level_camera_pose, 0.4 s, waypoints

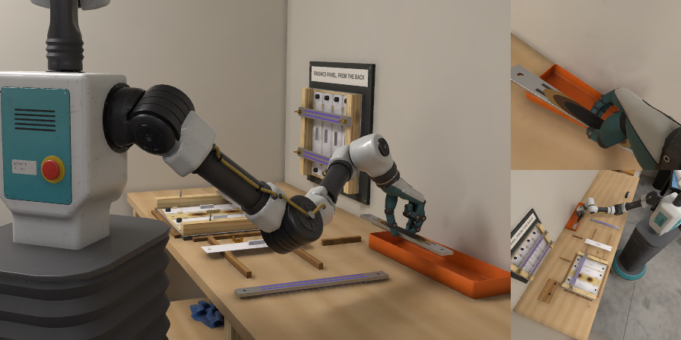R 353 421 1527, -1 100 0, 94 1 34, 24, tips 15 28 124, 23 66 125, 6 66 125, -10 43 56, -22 42 51. Base. Camera 509, 0 18 98, 100 -1 0
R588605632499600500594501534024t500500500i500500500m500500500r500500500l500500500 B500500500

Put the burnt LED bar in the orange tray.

R607610627499600500592501540010t504534486i498482493m499483492l501499501
